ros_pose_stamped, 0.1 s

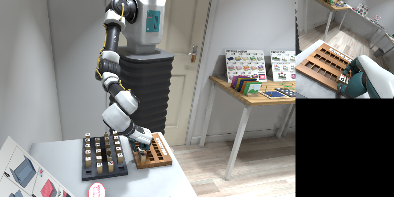R 457 -304 33, -15 10 -98, 34 94 4, 15, tips 16 26 124, 15 68 125, 7 43 66, -10 40 59, -22 41 54. Base. Camera 1031 -716 578, -73 55 -41, 57 82 7
pose: {position: {x: 0.4574, y: -0.3039, z: 0.0334}, orientation: {x: -0.171, y: -0.981, z: -0.037, w: 0.083}}
gripper: {position: 0.0148}
thumb: {thumb_x: 0.0156, thumb_y: 0.0260, thumb_z: 0.1243}
index: {index_x: 0.0154, index_y: 0.0685, index_z: 0.1254}
middle: {middle_x: 0.0067, middle_y: 0.0431, middle_z: 0.0659}
ring: {ring_x: -0.0100, ring_y: 0.0403, ring_z: 0.0587}
little: {little_x: -0.0220, little_y: 0.0405, little_z: 0.0541}
base: {forward: 0.0000, left: 0.0000, turn_left: 0.000}

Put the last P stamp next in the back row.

pose: {position: {x: 0.4569, y: -0.3038, z: 0.0335}, orientation: {x: -0.170, y: -0.981, z: -0.037, w: 0.082}}
gripper: {position: 0.0162}
thumb: {thumb_x: 0.0147, thumb_y: 0.0248, thumb_z: 0.1239}
index: {index_x: 0.0149, index_y: 0.0680, index_z: 0.1251}
middle: {middle_x: 0.0066, middle_y: 0.0444, middle_z: 0.0701}
ring: {ring_x: -0.0101, ring_y: 0.0405, ring_z: 0.0622}
little: {little_x: -0.0210, little_y: 0.0385, little_z: 0.0569}
base: {forward: -0.0001, left: 0.0000, turn_left: 0.000}
